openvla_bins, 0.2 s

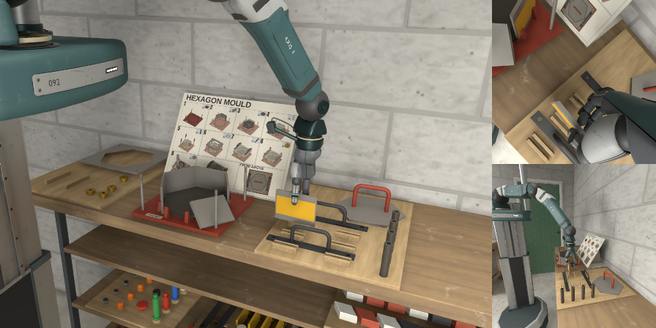R 117 93 1013, -22 94 -25, 25 31 92, 0, tips 20 61 113, 23 73 96, 5 76 103. Base. Camera 553, 3 -94 -35

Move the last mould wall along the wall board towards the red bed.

129 105 120 128 128 128 0 128 128 128 128 128 128 128 128 128 128 128 128
